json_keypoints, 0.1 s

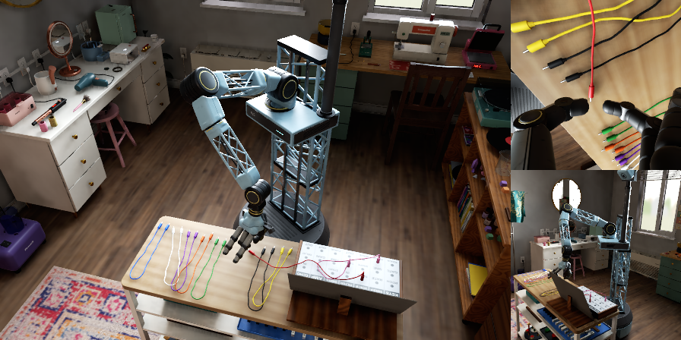R 521 397 66, 14 3 -99, 98 15 14, 21, tips 0 -23 157, 30 125 157, 0 21 160, -30 124 157. Base. Camera 1189 1318 1410, -46 -62 -63, -80 60 0
{"arm": {"points": [504.6, 393.9, 184.9, 501.3, 394.4, 63.3, 540.9, 400.6, 68.9], "thumb": [0.0, -23.0, 157.5], "index": [30.3, 124.7, 157.1], "middle": [0.0, 20.8, 160.0], "ring": [-30.3, 124.5, 156.9]}, "base": [0.0, 0.0, 0.000]}

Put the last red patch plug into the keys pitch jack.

{"arm": {"points": [504.7, 394.1, 183.5, 501.1, 394.7, 61.9, 541.1, 400.7, 67.6], "thumb": [0.0, -22.9, 157.5], "middle": [0.0, 20.9, 159.9], "ring": [-30.3, 123.9, 157.4]}}
